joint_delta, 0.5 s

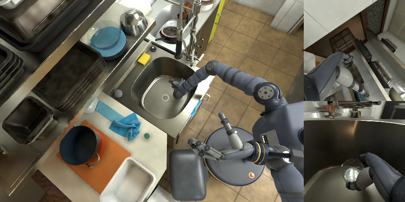R joints 53 57 -100 67 -132 82 15, 410 -620 694, 28 -50 -82, -87 -49 0, 69, tips 16 7 125, 21 91 125, 4 91 125, -12 86 122, -27 87 110. L joints 141 26 -90 114 -139 66 7, 469 -72 1499, 48 -86 17, -87 -50 -4, 96, tips 15 12 123, 21 -106 124, 4 -106 125, -13 -107 122, -28 -104 102. Torso joints 686. Camera 596 14 2018, 3 -37 -93, -98 18 -10

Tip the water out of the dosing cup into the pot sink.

R592562555667553638509485t501525497i500483500m500493500r500500500l500501500 L500501500501500500500500
